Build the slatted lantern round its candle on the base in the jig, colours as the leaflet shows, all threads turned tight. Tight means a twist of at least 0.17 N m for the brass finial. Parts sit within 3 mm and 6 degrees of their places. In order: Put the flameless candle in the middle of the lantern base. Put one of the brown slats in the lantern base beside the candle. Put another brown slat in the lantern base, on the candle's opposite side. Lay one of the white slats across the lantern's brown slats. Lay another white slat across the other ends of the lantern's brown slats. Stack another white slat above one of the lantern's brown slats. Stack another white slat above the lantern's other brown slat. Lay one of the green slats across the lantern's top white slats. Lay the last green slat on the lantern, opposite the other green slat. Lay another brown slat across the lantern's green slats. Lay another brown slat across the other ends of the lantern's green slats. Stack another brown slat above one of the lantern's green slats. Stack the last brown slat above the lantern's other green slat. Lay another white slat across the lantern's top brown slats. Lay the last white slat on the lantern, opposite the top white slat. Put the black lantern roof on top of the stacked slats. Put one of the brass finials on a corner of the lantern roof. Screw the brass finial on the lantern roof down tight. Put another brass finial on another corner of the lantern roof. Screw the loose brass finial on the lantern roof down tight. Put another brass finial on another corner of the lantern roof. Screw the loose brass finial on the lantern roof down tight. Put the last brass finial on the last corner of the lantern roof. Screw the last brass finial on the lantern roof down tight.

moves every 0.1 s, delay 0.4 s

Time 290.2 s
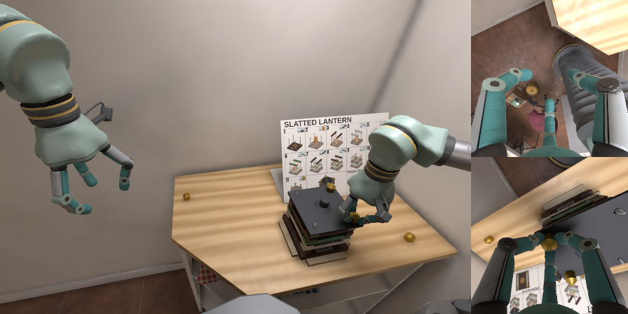C537 R576613338500600500429500571018t500483646i515509646m486509646e630551293 L434571322500600500593500536064t500540647i535480647m465480647e383522274

R500498498500436499500t500497500m497502500
R500498498500435499500i502501500
R499499498500434500500i502501500m498501500
R499499499500434500500t500499500m498501500
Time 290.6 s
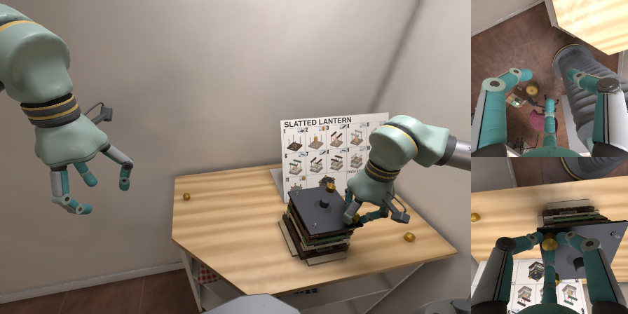C537 R576612338500600500405500532024t500480646i517511647m484510646e631551293 L434571322500600500593500536064t500540647i535480647m465480647e383522274

R500498499500435500500t500499500
R500498499500435500500
R500499498500435500500m499500500
R499499498501435500500
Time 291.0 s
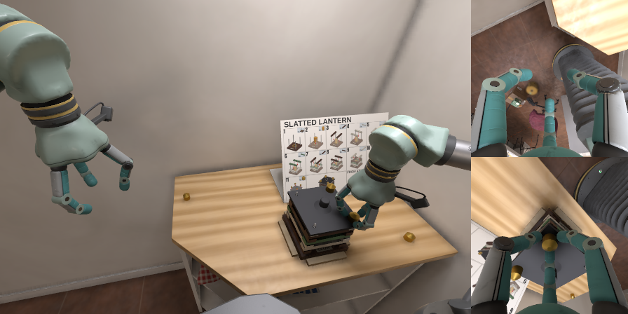C537 R576612338500600500408500461029t500477646i519511647m481512646e630550293 L434571322500600500593500536064t500540647i535480647m465480647e383522274

R500499498501435500500
R500498498500435500500
R500498499500434500500e500506503
R499498499500434500500
